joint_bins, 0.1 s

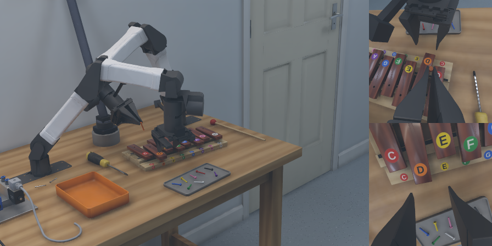R joints 41 43 58 82 82 51, 332 15 75, -13 7 -99, 19 98 4, 54. L joints 87 20 98 75 141 -94, 235 -18 148, 77 18 -61, 0 -96 -28, 7. Camera 1628 -1034 796, -70 61 -36, 67 74 -4

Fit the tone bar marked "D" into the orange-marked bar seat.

128 128 128 130 130 128 183 128 128 128 128 128 128 0
